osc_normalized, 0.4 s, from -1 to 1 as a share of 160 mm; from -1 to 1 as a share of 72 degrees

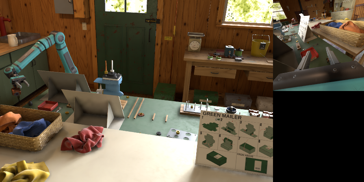R 783 -70 180, 43 87 -25, 90 -43 8, 50. Base. Camera 2314 1227 967, -89 -21 -41, -24 97 2

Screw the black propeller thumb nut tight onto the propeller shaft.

[-0.053, 0.044, -0.440, 0.023, 0.031, 0.050, 0.08, 0.000, 0.000, 0.000]
